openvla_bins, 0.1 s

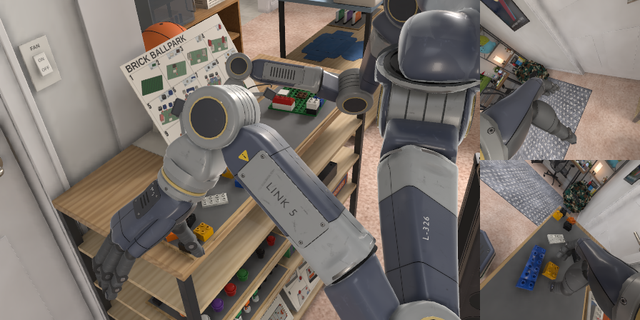R -30 0 1166, 9 79 61, -52 56 -65, 55, tips 15 12 124, 23 81 125, 6 82 125, -10 40 66, -21 39 59. L -113 137 599, 8 79 60, 95 -26 20, 96, tips 15 12 123, 21 -106 124, 4 -106 125, -13 -107 122, -28 -104 102. Base. Camera 755, -9 -79 -60

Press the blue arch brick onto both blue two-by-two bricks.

128 132 131 128 128 128 120 128 128 128 128 127 128 128 127 128 128 128 128 128 128 128 128 128 128 128 128 128 255 128 128 128 128 128 128 128 128 128 128 128 128 128 128 128 128 128 128
